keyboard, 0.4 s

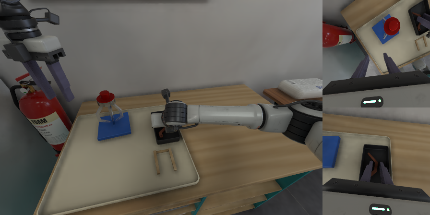R 16 445 431, -10 78 62, 99 2 13, 26. L -318 231 346, 0 100 0, 98 0 -18, 56. Base. Camera 471, 0 63 78, 100 0 0

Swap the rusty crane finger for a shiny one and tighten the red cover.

R> r17 s2
